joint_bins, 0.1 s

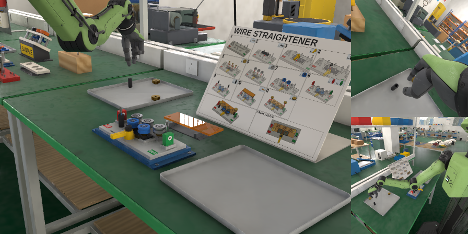R joints 39 4 65 -67 5, 694 -201 108, 0 0 -100, 99 -11 0, 11, tips 16 28 124, 15 65 126, 6 44 74, -10 40 66. Torso joints 764. Base. Camera -648 -693 423, 91 22 -35, 24 -97 1

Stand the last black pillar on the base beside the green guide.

128 128 128 128 128 30 128 128 128 128 128 128 128 128 128 128 128 128 121 128 128 128
